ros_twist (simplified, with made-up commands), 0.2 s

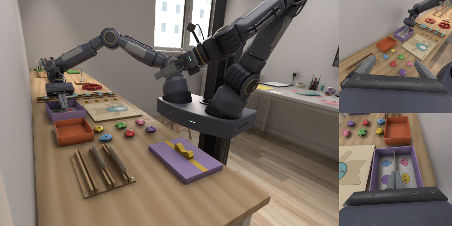R 565 -372 820, 11 74 -67, 99 -15 0, 1. L 392 76 1022, 45 -72 -53, -87 -49 -6, 110. Base. Camera 869 554 1115, -70 -64 -32, -69 72 7

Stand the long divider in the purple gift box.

right_twist: {linear: {x: 0.001, y: 0.002, z: -0.001}, angular: {x: 0.00, y: 0.00, z: 0.00}}
right_gripper: {position: 0.020}
left_twist: {linear: {x: 0.000, y: 0.000, z: 0.000}, angular: {x: 0.00, y: 0.00, z: 0.00}}
left_gripper: {position: 0.110}
cmd_vel: {linear: {x: 0.000, y: 0.000}, angular: {z: 0.00}}
